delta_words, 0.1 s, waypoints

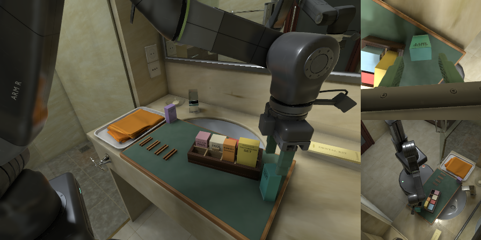R 190 308 302, 0 100 0, -9 0 -100, 57. Camera 463, -5 52 85, 100 10 0

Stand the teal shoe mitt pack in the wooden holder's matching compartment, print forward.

R down 36 tipaway 0 close 3
